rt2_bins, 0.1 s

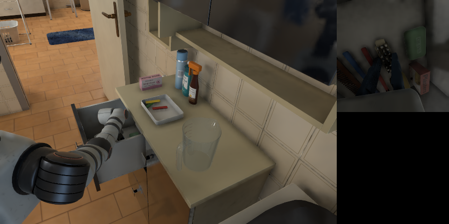R 579 -21 29, 28 -14 -95, 67 -68 30, 31. Camera -168 -470 862, 77 22 -60, 30 -95 3

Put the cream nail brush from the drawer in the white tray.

0 128 128 129 126 128 128 198
